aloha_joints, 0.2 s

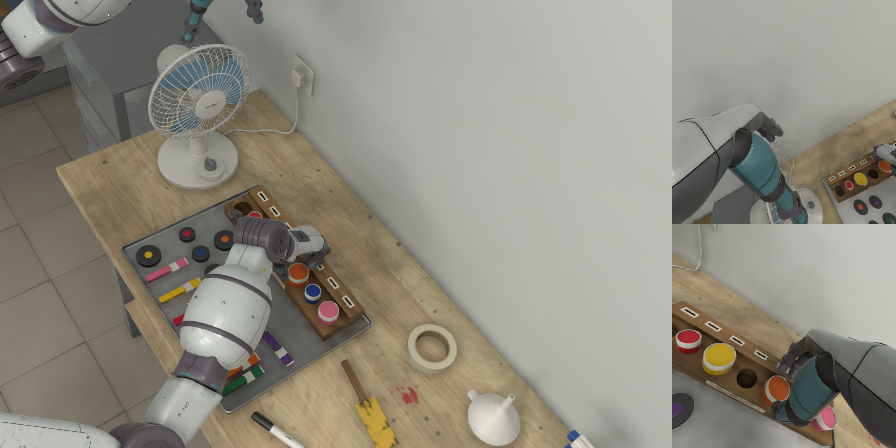R joints 57 29 -47 82 30 -70 38, 842 -173 91, 1 1 -100, 100 -2 1, 49, tips 21 23 153, 34 93 154, 9 92 154. L joints 91 15 -35 79 37 -110 32, 817 92 581, 0 0 -100, -100 0 0, 119, tips 21 14 152, 30 -130 154, 6 -130 154. Torso joints 562. Base. Camera 283 -814 1371, 44 43 -79, 79 -60 12
[1.585, 0.267, -0.611, 1.376, 0.642, -1.916, 0.552, 1.00, 0.021, 0.014, 0.152, 0.030, -0.130, 0.154, 0.006, -0.130, 0.154, 1.000, 0.513, -0.827, 1.429, 0.522, -1.228, 0.664, 0.41, 0.021, 0.023, 0.153, 0.034, 0.093, 0.154, 0.009, 0.092, 0.154, 0.562, 0.000, 0.000, 0.000]

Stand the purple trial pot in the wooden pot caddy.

[1.585, 0.267, -0.612, 1.377, 0.642, -1.917, 0.553, 1.00, 0.021, 0.013, 0.152, 0.030, -0.130, 0.154, 0.006, -0.130, 0.154, 0.968, 0.578, -0.827, 1.562, 0.533, -1.280, 0.712, 0.41, 0.021, 0.024, 0.153, 0.034, 0.092, 0.154, 0.009, 0.092, 0.154, 0.562, 0.000, 0.000, 0.000]
